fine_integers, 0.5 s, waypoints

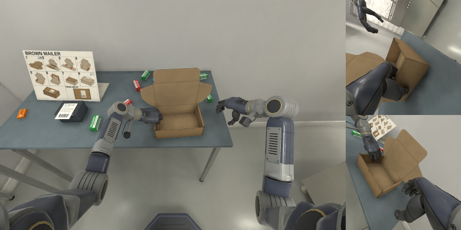R 527 -230 180, 15 10 -98, 82 54 18, 54, tips 15 12 124, 21 81 125, 4 81 125, -12 82 122, -28 84 109. L 605 96 40, 45 -13 -88, 3 99 -13, 5, tips 16 -36 124, 21 -55 125, 4 -55 125, -12 -55 121, -28 -56 109. Base. Head 0 50. Camera 111 0 690, 64 0 -77, 0 -100 0
52724,-22972,17956,14450,26819,2377,5414,1500,1230,12439,2097,8147,12514,408,8142,12515,-1243,8227,12184,-2777,8370,10906,60534,9588,4013,-5,26697,-1816,452,1552,-3553,12418,2120,-5526,12533,445,-5485,12526,-1188,-5530,12110,-2793,-5637,10888,0,0,0,9,8719

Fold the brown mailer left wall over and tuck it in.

52738,-22981,17941,14452,26824,2382,5396,1508,1177,12440,2093,8114,12518,405,8114,12512,-1247,8206,12182,-2777,8375,10903,64487,9635,4017,93,26622,-1823,656,1559,-3373,12424,2099,-5697,12527,434,-5642,12535,-1193,-5687,12129,-2802,-5783,10896,-2,-3,-2,7,8717
